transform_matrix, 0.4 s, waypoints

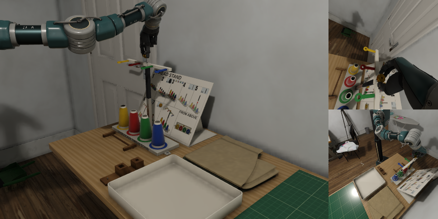R 627 -483 1171, -1 0 -100, 75 66 0, 20, tips 14 30 124, 24 65 125, 6 64 125, -10 43 56, -22 42 51. Base. Camera -474 -1095 1384, 84 41 -35, 43 -90 -2
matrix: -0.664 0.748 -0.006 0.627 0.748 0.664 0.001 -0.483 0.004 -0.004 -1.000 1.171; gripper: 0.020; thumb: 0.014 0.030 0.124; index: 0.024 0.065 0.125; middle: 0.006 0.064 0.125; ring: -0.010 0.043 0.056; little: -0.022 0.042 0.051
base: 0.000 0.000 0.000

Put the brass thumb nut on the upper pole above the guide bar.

matrix: -0.662 0.749 0.001 0.629 0.749 0.662 -0.006 -0.485 -0.005 -0.003 -1.000 1.168; gripper: 0.006; thumb: 0.017 0.051 0.117; index: 0.022 0.054 0.121; middle: 0.005 0.054 0.121; ring: -0.010 0.042 0.056
